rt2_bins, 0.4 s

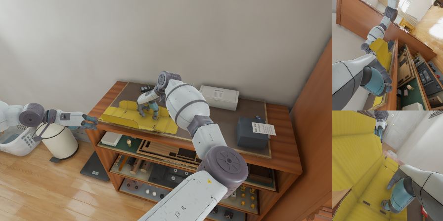R 827 -60 35, 1 0 -100, 1 100 0, 23, tips 22 28 153, 22 88 155, 9 55 93. L 667 176 46, 51 -24 -83, -19 91 -38, 0, tips 22 -46 153, 30 -65 155, 6 -65 155. Base. Camera 193 -401 715, 69 26 -68, 31 -95 -5

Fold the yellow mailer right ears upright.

0 128 128 128 128 128 128 198 128 128 128 128 128 128 128 128 128 132 129 129 117 139 116 255 129 114 123 128 136 124 128 133 126 128 128 128
